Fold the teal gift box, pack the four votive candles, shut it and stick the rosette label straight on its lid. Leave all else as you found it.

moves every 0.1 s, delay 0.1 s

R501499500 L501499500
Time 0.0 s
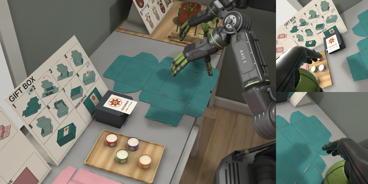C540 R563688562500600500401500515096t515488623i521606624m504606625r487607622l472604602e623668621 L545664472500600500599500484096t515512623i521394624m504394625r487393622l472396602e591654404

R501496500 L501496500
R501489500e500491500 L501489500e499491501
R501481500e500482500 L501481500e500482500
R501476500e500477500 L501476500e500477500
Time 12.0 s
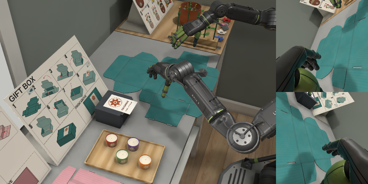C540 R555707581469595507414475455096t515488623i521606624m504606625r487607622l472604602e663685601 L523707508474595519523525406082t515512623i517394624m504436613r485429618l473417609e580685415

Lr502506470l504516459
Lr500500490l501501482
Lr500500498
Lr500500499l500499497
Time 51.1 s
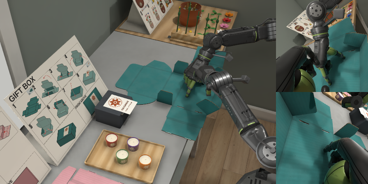C540 R563731528498600499430498429070t515488623i516603624m506543574r490540566l478539560e650681568 L567708504496594534511534407031t516484607i516421608m506456575r490460566l479461560e597682395

L480513451503500500500
L480513452503500500500
L479513453503500500500
L480516455502500500500
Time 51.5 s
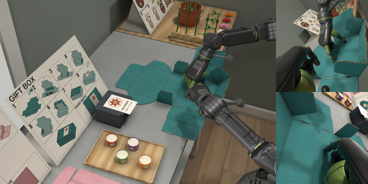C540 R563731528499600499430498429070t515488623i515602624m506543574r490540566l478539560e650681568 L558714482495592539512539409031t516484607i516421608m506456575r490460566l479461560e604679380

L482521460502500500500
L487530471
L492538483
L496543493500500501500
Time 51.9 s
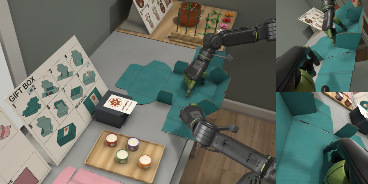C540 R563731528499600499430498429070t515488623i515602624m506543574r490540566l478539560e650681568 L551723465495591542512542410031t516484607i516421608m506456575r490460566l479461560e610681375

L499541501
L505526515
L509506526e497503507
L507482522
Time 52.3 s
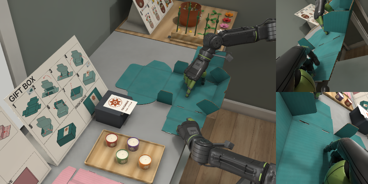C540 R563731528498600499430498429070t515488623i515602624m506543574r490540566l478539560e650681568 L551739466494590543512543411031t516484607i516421608m506456575r490460566l479461560e612689381

L503463513
L503456511
L505458514
L507460519500500499500
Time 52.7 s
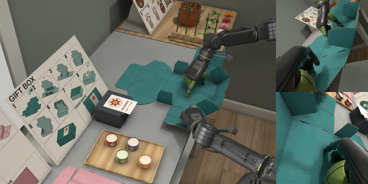C540 R563731528499600499430499429070t515488623i515602624m506543574r490540566l478539560e650681568 L553726473494590542511543410031t516485607i516421608m506456575r490460566l479461560e609684379

L509463524
Ri501489503 L511466528
L512471531
L514476535
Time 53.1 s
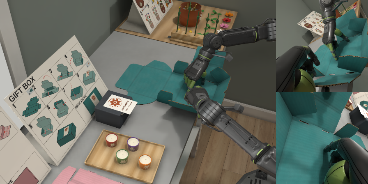C540 R563731528499600499430498429070t515488623i515602624m506543574r490540566l478539560e650681568 L557710482494591542512543410031t516485607i516421608m506456575r490460566l479461560e604679379

L515481537
L515487538
L513492535e489503522
L508496522
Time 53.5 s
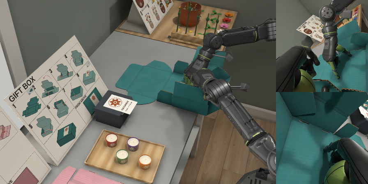C540 R563731528499600499430499429070t515488623i515602625m506543574r490540566l478539560e650681568 L564702497494591542512542410031t516485607i516421608m506456575r490460566l479461560e599679388

L501496507
L493486497499501501500t500497499i500503499m500500499r500500499l500500499
L486476495497503503500t500495499i500505499m500500497r500500498l500500498
L477484501494506507500r500500497l500500497
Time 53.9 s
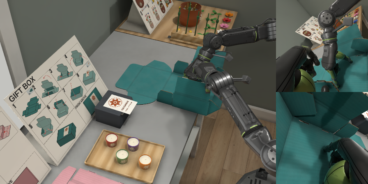C540 R563731528499600499430498429070t515488623i516602625m506543574r490540566l478539560e650681568 L566700503494591542511542410031t516485607i516421608m506456575r490460566l479461560e596678392

L469499509491509509500t501496499i501504499m500500497
L466507512489509510500t501496499i501504499m500500497r500499498l501499498
L465508512489509511500t501498500i500503501m500500503r500500503l501500503
Ri500489502 L466508511489509511500i500502500r500500503l500501503
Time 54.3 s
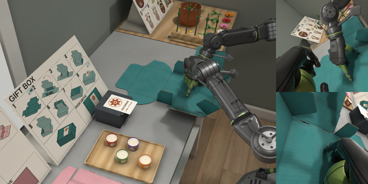C540 R563731528499600499430498429070t515488623i516602625m506543574r490540566l478539560e650681568 L553696504487594531495531405021t516478606i517428606m506456570r490460563l478460557e589673401

L466508511490509511500t500496499i500505499m500500501r500499500l500501500
L465511511490509511500t500499500i500501500m500500501r500500501l500500501
L466515511490508510500t500496499i500504499m500500498r500500499l500499499
L470521510492506508500t500501501i500500501m500500501r500500501l500500501
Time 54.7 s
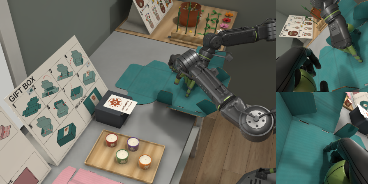C540 R562731528498600499430498429070t515488623i516602625m506543574r490540566l478539560e650681568 L537700509475595519478514403016t517475605i517432606m506456573r490459565l479461558e584668416

L476528508495504505500t500497500i500504500m500500499r500500499l500500499
L481533507t500500501i500500501m500500502r500500501l501500501
L485532505t501496499i501504499m500500499r500500499l501500499
L492520502t501500500i500501500m500500501r500500501l500500501
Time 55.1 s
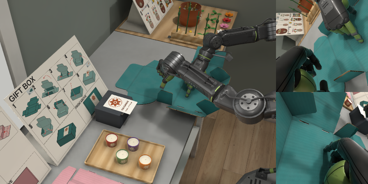C540 R562731528498600499430498429070t515488623i516602624m506543574r490540566l478539560e650681568 L526712513469594513470504405013t517473606i517434607m506457573r490460565l479461559e583667431

Lt500497499i500504499m500500499r500500499l500500499
L500500499500500501500t500501501i499498501m500500501r500500501l500500501
Lm500500501
Ri499489502
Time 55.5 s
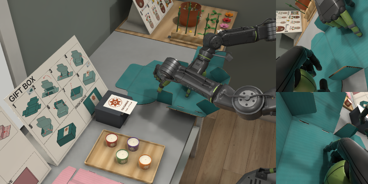C540 R562731528498600499430498429070t515488623i516602624m506543574r490540566l478539560e650681568 L525717514468594514470504405010t517471605i518436607m506457573r490460565l479461559e584667435

L499500500
hold
hold
Ri500489503 L500500500
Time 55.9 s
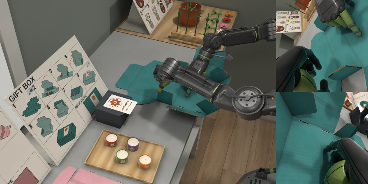C540 R563731528499600499430498429070t515488623i515602624m506543574r490540566l478539560e650681568 L524717514468594513470504405013t517473606i517434607m506457574r490460566l479461559e584667435

hold
hold
hold
hold
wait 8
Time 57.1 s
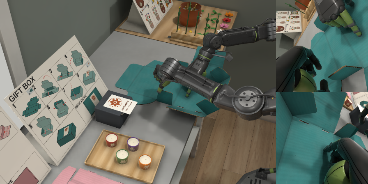C540 R563731528499600499430498429070t515488623i515602625m506543574r490540566l478539560e650681568 L524717514468594513470504405013t517473606i517434607m506457574r490460566l479461559e584668435

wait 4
L500510499t500499500
L501520498t500497499i500503499m500500499r500500499l500500499
L502525497t500497500i500503500m500500501r500500501l501500500
L501522498t500496499i500503499m500500499r500500499
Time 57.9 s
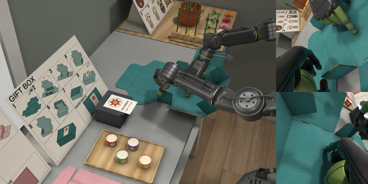C540 R563731528499600499430498429070t515488623i515602625m506543574r490540566l478539560e650681568 L525721513468594513470504405012t517472606i517434607m506457574r490460566l479461559e585669435

L501514498t500499501i500501501m500500501r500500501l500500501
Lt500498499i500503499m500500499r500500499l500500499
Lt500502500i500499500m500500501r500500501l500500501
Lt500498499i500503499m500499500r500500499l500500499
L499500500t500497501i500504501m500499501r500500501l500500501
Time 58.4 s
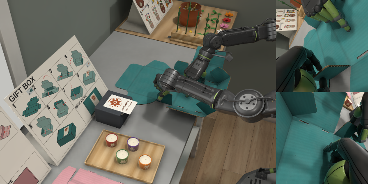C540 R563731528499600499430498429070t515488623i515602625m506543574r490540566l478539560e650681568 L525728513468594514470504405006t517468606i518437607m506457573r490460566l479461559e586672436

hold
Lt500497501i500504501
Lt500502500i501505500
Li501505500
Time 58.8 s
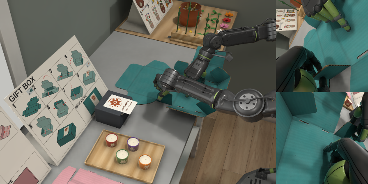C540 R563731528499600499430498429070t515488623i515602625m506543574r490540566l478539560e650681568 L525728513468594514470504405003t517467607i518441608m506456574r490460566l479461560e586672437

Li501505500
Lt500499499i500502499
Lt501491497i501506496m500500498r500500498l500500498
Lt500496500i500502500m500501500r500500499l500500499
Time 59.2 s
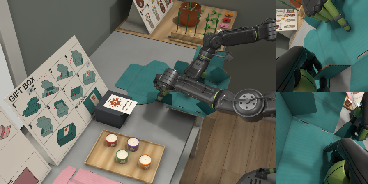C540 R563731528499600499430498429070t515488623i515602625m506543574r490540566l478539560e650681568 L525728513468594514470504405002t517468606i519447608m506456574r490460567l479461560e586672437

Lt500499500i500501500
Lt501494496i501505497m500501498r500500499l500500499
L500500500t502487493i502510493m500500497r500500497l501500497
Lt502485492i502511492m500500497
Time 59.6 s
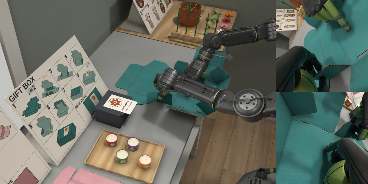C540 R563731528499600499430498429070t515488623i515602625m506543574r490540566l478539560e650681568 L525728513468594513470504405000t518465606i520450606m506456574r490460565l478461559e586672437

Lt502485492i503513492m500500497r500500497l501499497
Lt502484491m500500497r500500497
Lm500500497l500500498
Li503513491m500500497r500500497l500500498
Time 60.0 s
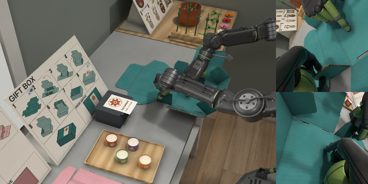C540 R563731528499600499430498429070t515488623i515602625m506543574r490540566l478539560e650681568 L525727513468594514470504405000t517465606i520450607m506455570r491460560l479460555e586672437

Lm500500497l500500498
hold
Lm500500497r499499498l500499498
hold
L500500498
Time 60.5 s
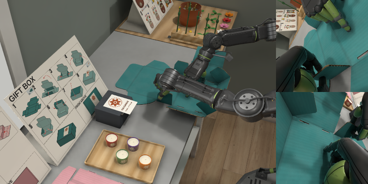C540 R563731528499600499430498429070t515488623i515602625m506543574r490540566l478539560e650681568 L525727513468594514470504405000t517465606i520450607m506454568r490460558l479460552e586672437

Lm500500497r500499499l500499499
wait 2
Lm500501498r500498499
Ri499489502
hold
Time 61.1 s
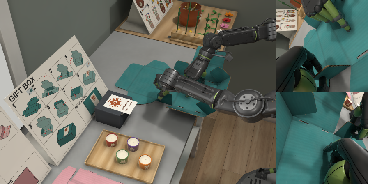C540 R563731528499600499430498429070t515488623i515602625m506543574r490540566l478539560e650681568 L525727512468594514470504405000t517465606i520450607m506453564r490457556l478458551e586672436

hold
hold
L507495497500501501500
L514490494500502502500e498504471
L519490491500502502500
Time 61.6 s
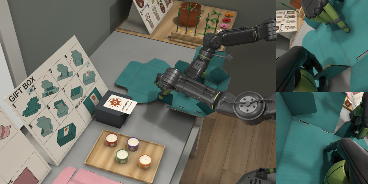C540 R562731528499600499430498429070t515488623i515602625m506543574r490540566l478539560e650681568 L527726512467593514469503405000t517465606i519450607m506454563r490457556l478458551e586672434

L521492490500502501500
L522496490499502501500
L523500490499501501500
L523504490500501501500
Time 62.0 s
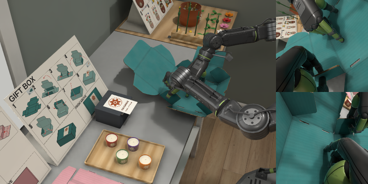C540 R563731528499600499430498429070t515488623i515602624m506543574r490540566l478539560e650681569 L533722509464592515466503406000t517464607i519450607m506454563r490457556l478458551e586674421

L522508489499502501500
L521513489499502501500
L519516490499502501500i503514489m500501499
L516518491499502501500
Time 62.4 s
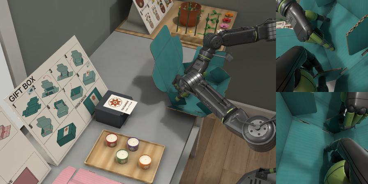C540 R563731528499600499430498429070t515488623i515603624m506543574r490540566l478539560e650681568 L543724505462591517464502407000t517464606i519450607m506454563r490457556l478458551e589677412

L512518493499501501500
Ri501488503 L507513495
hold
L501507498
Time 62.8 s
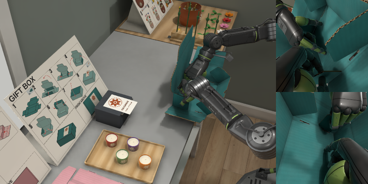C540 R563731528499600499430498429070t515488623i514603624m506543574r490540566l478539560e650681568 L547727503460590518463501407000t517464606i520450607m507455562r490457556l478458551e591680408

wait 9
Lt503485492
hold
Ri501488502
hold
Ri501488503
hold
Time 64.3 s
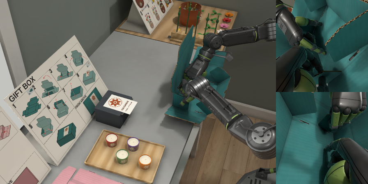C540 R563731528498600499430498429070t515488623i515603624m506543574r490540566l478539560e650681568 L547727503460590517462501407000t517464606i520450607m507455562r490457556l478458551e591680408

hold
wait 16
Ri500488502
hold
hold
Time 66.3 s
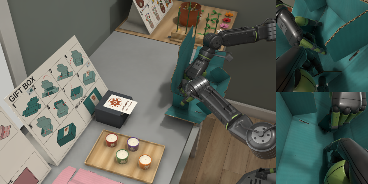C540 R563731528499600499430498429070t515488623i515603625m506543574r490540566l478539560e650681568 L547727503460590517462501407000t517464606i520450607m507455562r490457556l478458551e591680408

Ri500488503
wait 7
Lt503486493i503514489
hold
hold
hold
hold
hold
hold
R505493503505501494500
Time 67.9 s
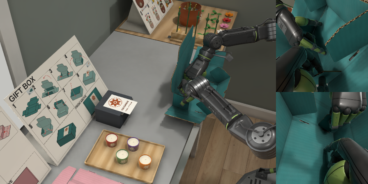C540 R563731528499600499430498429070t515488623i515603624m506543574r490540566l478539560e650681568 L547727503460590517462501407000t517464606i520450607m507455562r490457556l478458551e591680408

R505470502
R501450500i501494501
R503445501i500510498
R512452508498500502500i500513497
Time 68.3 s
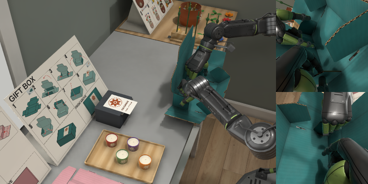C540 R564720529503600503429504429065t515488623i515592627m506543574r490540566l478539560e648676571 L547727503461590517462501407000t517464605i520450606m507455562r490457556l478458551e591680408

R520461516493498506500i500510497
R530476526489497508500
R536486532487496511500i500503499
R538492535486496512500
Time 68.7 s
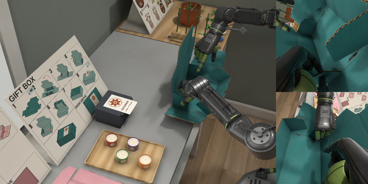C540 R574702537493599492432489428070t515488623i515601625m506543574r490540566l478539560e658673581 L547727503460590517462501407000t517464605i520450606m507455562r490457556l478458551e591679408

R535493532486496511500
R522495520491498507500
hold
hold
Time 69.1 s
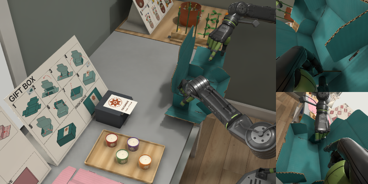C540 R585700548480595477437470428071t515488623i515604624m506543574r490540566l478539560e680677590 L547727504460590517462501407000t517464605i520450606m507455562r490457556l478458551e591680408

R499500498
hold
hold
R501500499
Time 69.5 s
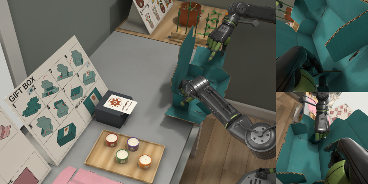C540 R585700548480595477437469428071t515488623i515604624m506543574r490540566l478539560e680677590 L547727504460590517462501407000t517464605i520450606m507455562r490457556l478458551e591680408

hold
R501499499
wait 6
Rt515509503i501507497m500500506r500500501
Rt547538498i504518492m499510532r500500516l500500504
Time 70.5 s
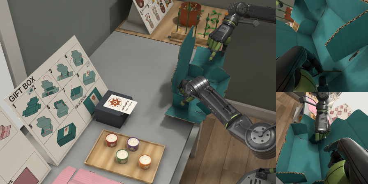C540 R585700548480595477437469428071t516488623i515605624m506543574r490540566l478539560e680677590 L547727504460590517462501407000t517464605i520450606m507455562r490457556l478458551e591680408

Rt559568480i508532480m497553550r496526548l497508529
Rt538587460i509531478m498597527r493578545l487543543
Rt496579455i507521481m500595492r493597514l479572525
Rt479549471r497574483l485569497
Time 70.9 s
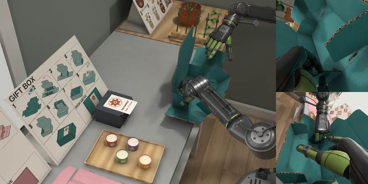C540 R585700548480595477437469428044t580568595i524637605m504619624r484592621l469563602e680677590 L547727504460590517462501407000t517464605i520450606m507455562r490457556l478458551e591680408

Rt482522487m501516488l494538485
Rt492507496m500505495r500510491l500515488
R501503498499499500500t495503499r500504496l501507493
R505519494496498501500
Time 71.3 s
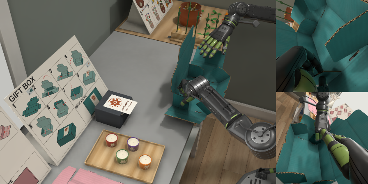C540 R585700548480595477438469428028t558603575i526640601m505652603r483644599l459620588e680677590 L547727504460590517462501407000t517464605i520450606m507455562r490457556l478458551e591680408

R509536490493497502500r500501498
R511545489491496502500t501500500i501503496r500499500
R510545490491496503500
R507539491493497502500r500499500e506518487
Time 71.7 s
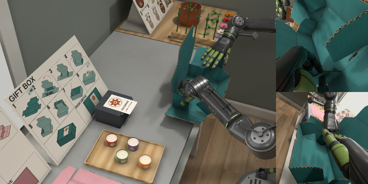C540 R589716544479591465442460429028t557603574i526640601m505653602r483643601l460623585e684684586 L547727504460590517462501407000t517464605i520450606m507455562r490457556l478458551e591680408

R504532494496498501500t499500500r499503496
R500524497498499500500
R498519500t498501500
R492512503500500499500
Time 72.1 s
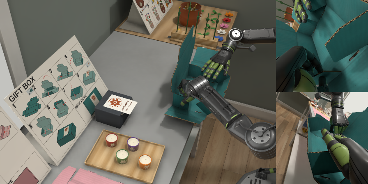C540 R590729542478589459444455431028t556603574i527640601m505653602r482642602l460623585e685691581 L547727504460590517462501407000t517464605i520450606m507455562r490457556l478458551e591680408

R488506505500500498500r500503496
R486507505499500497500t499500500r500499500
R486509505499500497500t501499501r500503496
R487512505500500497500t500499501
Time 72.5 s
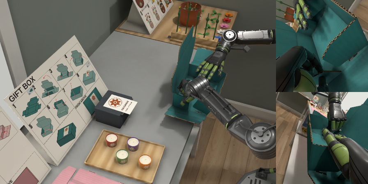C540 R584731545480588457443454432027t555605573i527640601m505653602r483640603l460623585e679692578 L547727504460590517462501407000t517464605i520450606m507455562r490457556l478458551e591680408

R490513504500500496500
R496512502499500494500
R502511499498500492500t501499502i500503496l500499501
R504511497498500491500t500499502l499499501
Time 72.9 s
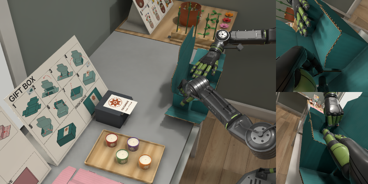C540 R580733546486588455440457433027t554604574i527640601m505653602r483642601l462624583e671691576 L547727504460590517462501407000t517464606i520450606m507455562r490457556l478458551e591680408

R503512495498500492500t501499501l498498503
R501512494498501493500l497497504
R501512494
R502513496t501500500l496497504 L500506498
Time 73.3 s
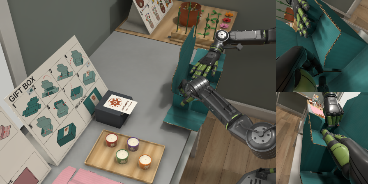C540 R580732544488588454439457434028t556603575i526640601m505653602r483642601l462626581e670690575 L547727503460590517462501407000t517464606i520450606m507455562r490457556l478458551e591680408

Rl496496504
Rl497495506
Rl498494507
Rt500500499
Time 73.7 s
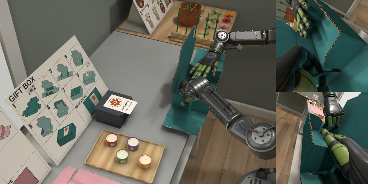C540 R579732544488588454439457433028t557603575i526640601m505653602r483642601l460625582e670691575 L547727503460590517462501407000t517464606i520450606m507455562r490457556l478458551e591680408

Rl498494507
Rt499501500l498494507
hold
hold
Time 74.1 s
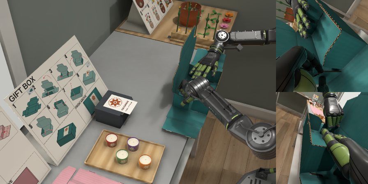C540 R579732544488588455439457433028t557604574i526640601m505653602r483642601l460623585e670691575 L547727503460590517462501407000t517464606i520450606m507455562r490457556l478458551e591680408

Rl499495505
Rl499495505 L499500500500500500500
Rt499500500
Rl499497503
Rr500499500
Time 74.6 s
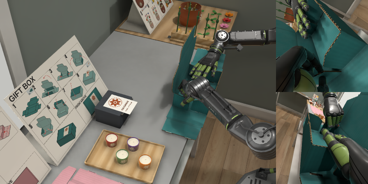C540 R579732544488588455439457433028t555604574i526640601m505653602r483642601l460621587e670691575 L547727503460590518462501407000t517464606i520450607m507455562r490457556l478458551e591680408

Rt499501500r500503496
Rt498501500l498498502
Rt499500501
hold
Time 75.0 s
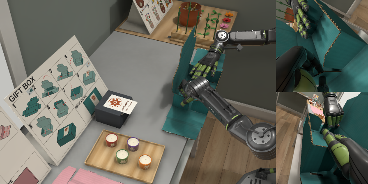C540 R579732544488588455439457433027t554605574i526640601m505653602r483642602l460622585e670691575 L547727503460590518462501407000t517464606i520450607m507455562r490457556l478458551e591680408

Rt501499500 Lt502490496i502511492
Lt501497499i501503498
Lt500501500i500499500
Rt502500500 Lt500504501i500497500
Rt503499500 L500500501t500506501i499494500m500500501
